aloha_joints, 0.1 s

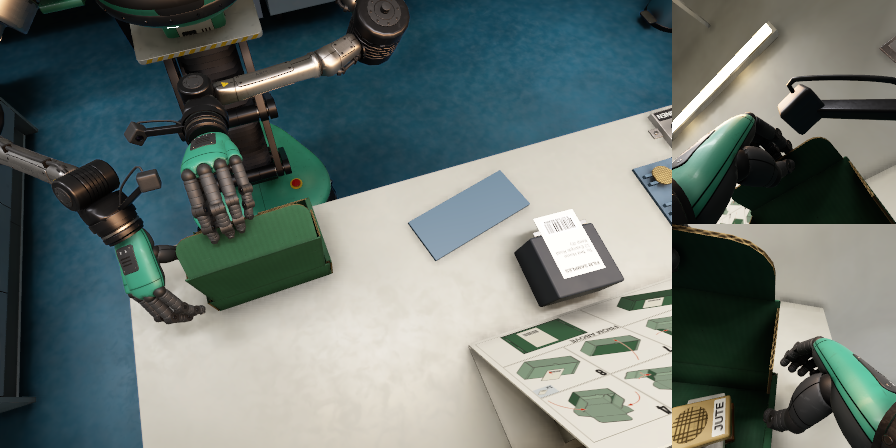R joints 64 42 -60 99 41 -58 76, 614 -91 937, 15 45 -88, 98 -21 6, 62, tips 15 9 124, 21 86 125, 4 85 126, -13 86 121, -28 89 109. L joints 76 26 -81 108 -25 -81 86, 604 -4 1091, 87 3 -49, -49 -1 -87, 0, tips 16 -42 124, 24 -54 125, 4 -55 125, -12 -56 122, -27 -55 110. Torso joints 251. Base. Camera 844 94 1565, -39 10 -92, 29 96 -2
[1.321, 0.454, -1.418, 1.891, -0.431, -1.414, 1.495, 0.00, 0.016, -0.042, 0.124, 0.024, -0.054, 0.125, 0.004, -0.055, 0.125, -0.012, -0.056, 0.122, -0.027, -0.055, 0.110, 1.109, 0.731, -1.055, 1.722, 0.711, -1.011, 1.320, 0.65, 0.015, 0.009, 0.124, 0.021, 0.086, 0.125, 0.004, 0.085, 0.126, -0.013, 0.086, 0.121, -0.028, 0.089, 0.109, 0.251, 0.000, 0.000, 0.000]

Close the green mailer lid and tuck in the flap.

[1.264, 0.441, -1.516, 1.815, -0.707, -1.419, 1.652, 0.00, 0.020, -0.075, 0.106, 0.020, -0.036, 0.116, 0.004, -0.046, 0.120, -0.011, -0.050, 0.119, -0.027, -0.050, 0.108, 1.088, 0.727, -1.072, 1.710, 0.668, -0.986, 1.326, 0.70, 0.001, 0.005, 0.123, 0.021, 0.086, 0.125, 0.004, 0.086, 0.126, -0.013, 0.086, 0.121, -0.028, 0.088, 0.109, 0.251, 0.000, 0.000, 0.000]
